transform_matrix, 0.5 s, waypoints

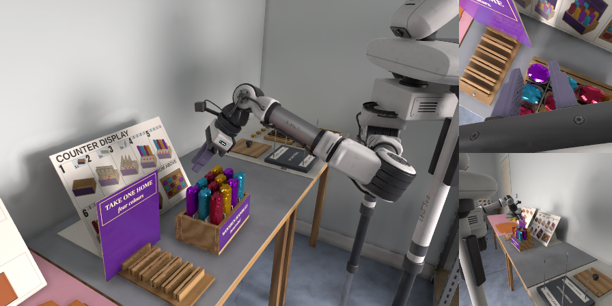R 811 112 245, 58 -4 -81, 1 -100 5, 32. Base. Camera 819 915 633, -11 -91 -40, -99 10 3
matrix: 0.815 0.014 0.579 0.811 0.042 -0.998 -0.035 0.112 0.578 0.053 -0.814 0.245; gripper: 0.032
base: 0.000 0.000 0.000

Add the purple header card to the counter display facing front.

matrix: 0.663 0.598 0.451 0.922 0.508 -0.801 0.317 0.173 0.550 0.019 -0.835 0.271
